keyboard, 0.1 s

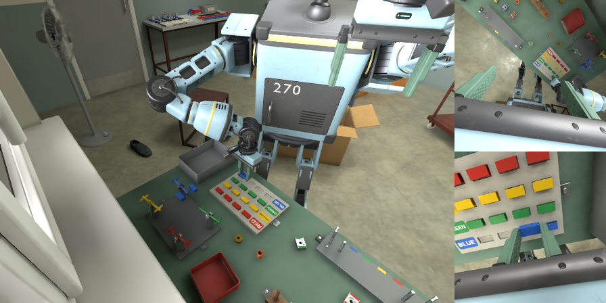R 75 676 678, -1 100 0, -66 -1 75, 33. L 246 172 392, 0 100 1, -96 0 29, 110. Base. Camera 1509, 0 64 77, 100 -1 0

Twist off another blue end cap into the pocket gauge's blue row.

R> d9 f10 w2 x9
